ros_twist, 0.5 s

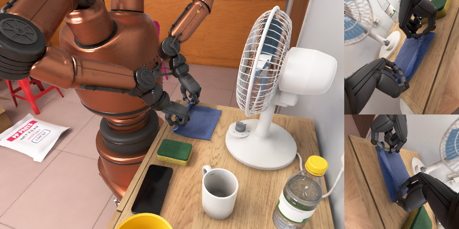R 354 -232 24, 0 -1 -100, 92 38 0, 0, tips 15 33 89, 16 45 91, 6 38 53, -8 36 47. L 360 -105 26, 1 0 -100, -91 42 -1, 0, tips 15 -32 90, 16 -47 91, 5 -38 53, -9 -36 47. Camera 548 -778 543, -28 72 -63, 95 32 -6

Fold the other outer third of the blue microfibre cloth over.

right_twist: {linear: {x: 0.031, y: -0.001, z: -0.025}, angular: {x: 0.00, y: 0.00, z: 0.00}}
right_gripper: {position: 0.000}
right_thumb: {thumb_x: 0.000, thumb_y: 0.000, thumb_z: 0.000}
right_index: {index_x: 0.000, index_y: 0.000, index_z: 0.000}
right_middle: {middle_x: 0.000, middle_y: 0.000, middle_z: 0.000}
right_ring: {ring_x: 0.000, ring_y: 0.000, ring_z: 0.000}
left_twist: {linear: {x: 0.034, y: 0.001, z: -0.026}, angular: {x: 0.00, y: 0.00, z: 0.00}}
left_gripper: {position: 0.000}
left_thumb: {thumb_x: 0.000, thumb_y: 0.000, thumb_z: 0.000}
left_index: {index_x: 0.000, index_y: 0.000, index_z: 0.000}
left_middle: {middle_x: 0.000, middle_y: 0.000, middle_z: 0.000}
left_ring: {ring_x: 0.000, ring_y: 0.000, ring_z: 0.000}
